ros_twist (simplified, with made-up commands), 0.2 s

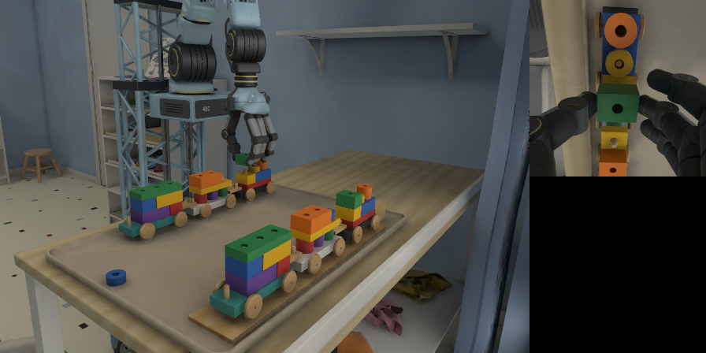R 454 -210 131, 1 0 -100, 100 -6 1, 36, tips 0 -31 177, 30 38 178, 0 28 179, -30 38 178. Base. Camera 1096 -1063 357, -54 80 -26, 82 57 2

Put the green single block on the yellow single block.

twist: {linear: {x: 0.000, y: 0.002, z: -0.050}, angular: {x: 0.00, y: 0.00, z: 0.00}}
gripper: {position: 0.022}
thumb: {thumb_x: 0.000, thumb_y: 0.000, thumb_z: 0.000}
index: {index_x: 0.000, index_y: 0.000, index_z: 0.000}
middle: {middle_x: 0.000, middle_y: 0.000, middle_z: 0.000}
ring: {ring_x: 0.000, ring_y: 0.000, ring_z: 0.000}
cmd_vel: {linear: {x: 0.000, y: 0.000}, angular: {z: 0.00}}
